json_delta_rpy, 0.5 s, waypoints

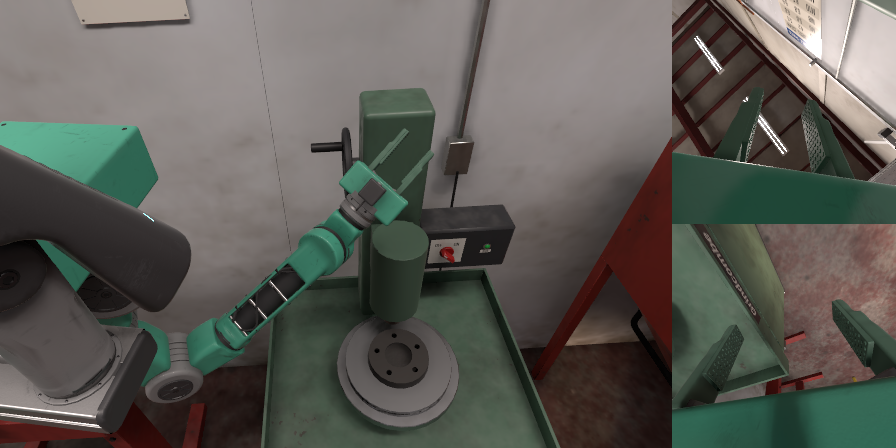R 403 14 181, 0 0 -100, 0 -100 0, 104. L 434 497 665, 62 44 65, -78 44 44, 44. Base. Camera 383 -106 1034, -11 72 -68, 99 12 -3

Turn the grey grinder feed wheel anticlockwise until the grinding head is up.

{"right": {"position": {"x": 0.2, "y": 0.0, "z": 0.4}, "rotation": {"roll": 0.0, "pitch": -0.1, "yaw": 0.0}}, "left": {"position": {"x": -107.1, "y": 27.8, "z": 13.5}, "rotation": {"roll": 30.2, "pitch": 25.3, "yaw": 17.9}}, "base": {"forward": 0.0, "left": 0.1, "turn_left": 0.0}}
